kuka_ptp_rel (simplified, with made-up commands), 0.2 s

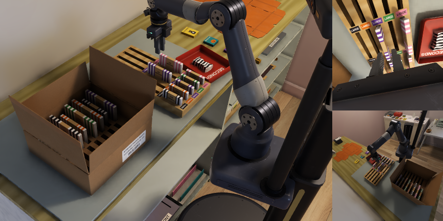R joints 25 40 60 -2 84 -10, 530 -224 188, -8 1 -100, -24 -97 1, 21. Torso joints 582. Base. Camera 66 1012 1121, 23 -68 -70, -93 -37 6

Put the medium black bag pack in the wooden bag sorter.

PTP_REL {A1 -4.09, A2 -2.40, A3 -0.41, A4 0.68, A5 1.62, A6 4.00}
